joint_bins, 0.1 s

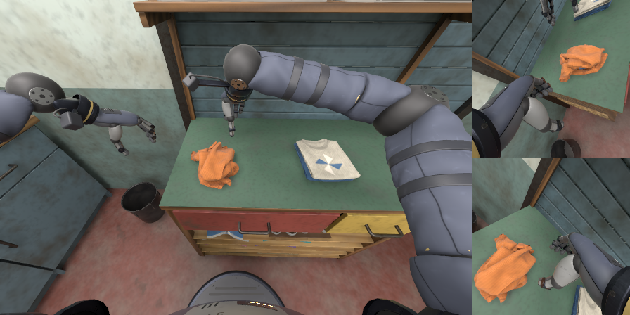R joints 100 19 -82 98 66 -86 69, 554 20 995, 0 0 -100, 99 16 0, 72, tips 15 4 125, 21 91 126, 4 91 126, -12 92 122, -28 94 108. L joints 90 76 -77 109 101 -66 -11, 498 304 957, 0 0 -100, -72 70 0, 68, tips 15 -5 124, 21 -88 125, 4 -88 125, -12 -89 121, -27 -90 109. Torso joints 581. Base. Head 0 47. Camera 130 0 1292, 68 0 -73, 0 -100 0

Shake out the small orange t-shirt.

125 120 125 120 123 131 128 173 128 129 128 128 128 128 128 127 128 128 127 128 128 128 128 129 134 131 130 131 125 126 180 128 128 128 128 128 128 128 128 128 128 128 128 128 128 128 128 128 128 128 128 128
